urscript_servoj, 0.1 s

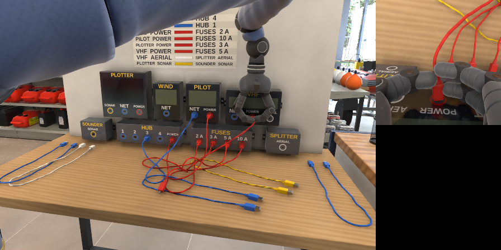R joints 115 43 -128 74 -77 23 24, 886 -507 146, -1 0 -100, -6 100 0, 0, tips 0 -13 157, 15 3 158, -15 16 159. Torso joints 652. Base. Camera -102 -538 413, 93 26 -28, 27 -96 0
servoj([2.0154, 0.7514, -2.2277, 1.2953, -1.3373, 0.4019, 0.4274])
rq_move(255)
set_thumb([0.000, -0.013, 0.157])
set_index([0.015, 0.003, 0.158])
set_middle([-0.015, 0.016, 0.159])
set_torso([0.652])
set_base([0.000, 0.000, 0.0000])

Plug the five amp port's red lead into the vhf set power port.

servoj([2.0072, 0.7353, -2.2286, 1.2698, -1.3361, 0.4104, 0.4141])
set_thumb([0.000, 0.007, 0.143])
set_index([0.015, -0.014, 0.148])
set_middle([-0.015, -0.002, 0.149])
set_base([0.000, 0.000, -0.0005])
